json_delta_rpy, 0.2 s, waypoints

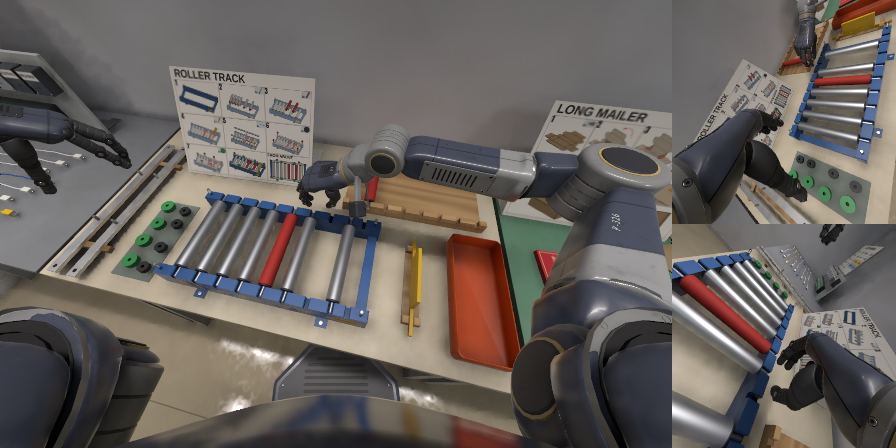R 473 43 112, 18 8 -98, 20 97 11, 33, tips 15 23 124, 24 71 126, 6 71 125, -10 40 64, -22 39 59. L 414 449 264, 0 0 -100, -58 82 0, 96, tips 15 12 123, 21 -106 124, 4 -106 125, -13 -107 122, -28 -104 102. Base. Head 0 56. Camera 104 1 565, 56 0 -83, 0 -100 0

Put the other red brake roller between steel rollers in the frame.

{"right": {"position": {"x": 40.0, "y": -40.0, "z": 0.0}, "rotation": {"roll": -0.1, "pitch": -0.5, "yaw": -0.4}, "thumb": {"thumb_x": -0.1, "thumb_y": 0.2, "thumb_z": 0.0}, "index": {"index_x": -0.1, "index_y": 0.8, "index_z": 0.0}, "middle": {"middle_x": -0.1, "middle_y": 0.5, "middle_z": -0.1}, "ring": {"ring_x": 0.0, "ring_y": 0.1, "ring_z": 0.6}, "little": {"little_x": 0.2, "little_y": 0.1, "little_z": 0.6}}, "left": {"position": {"x": -0.2, "y": 0.7, "z": -0.1}, "rotation": {"roll": 0.1, "pitch": 0.0, "yaw": 0.9}}, "base": {"forward": 0.1, "left": 0.0, "turn_left": 0.0}, "head": {"pan": 0.1, "tilt": 0.0}}
